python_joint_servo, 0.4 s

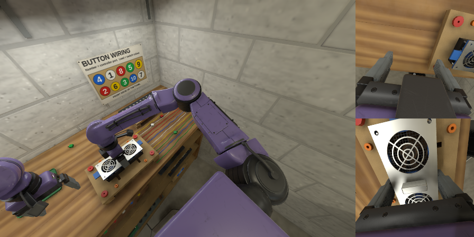R joints 104 14 67 90 -50 -85 -3, 487 1 83, 0 0 -100, -99 -14 0, 87. L joints 130 52 47 118 -48 -85 87, 442 216 135, 0 0 -100, 14 -99 0, 94. Torso joints 773. Base. Camera 112 -51 629, 53 -44 -72, -63 -77 0
right.servo_j([1.823, 0.247, 1.177, 1.562, -0.881, -1.485, -0.060])
right.gripper.move(0.087)
left.servo_j([2.276, 0.906, 0.828, 2.064, -0.836, -1.486, 1.523])
left.gripper.move(0.094)
torso.move(0.773)
base.move(0.000, 0.000, 0.000)

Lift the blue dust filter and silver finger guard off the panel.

right.servo_j([1.866, 0.251, 1.187, 1.565, -0.828, -1.516, -0.058])
right.gripper.move(0.077)
